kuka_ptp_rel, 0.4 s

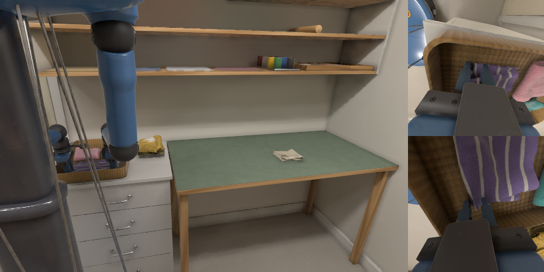R joints -20 1 89 0 -79 -73, 463 -79 30, 19 6 -98, 98 4 19, 24. L joints -14 -1 93 -3 -81 107, 457 130 32, 19 0 -98, 98 4 19, 23. Torso joints 782. Base. Camera -654 -338 620, 92 -17 -36, -18 -98 2

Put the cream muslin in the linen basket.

R: PTP_REL {A1 0.18, A2 0.50, A3 -0.27, A4 0.35, A5 -1.48, A6 -0.18}
L: PTP_REL {A1 0.15, A2 0.52, A3 -0.26, A4 0.23, A5 -1.45, A6 -0.21}
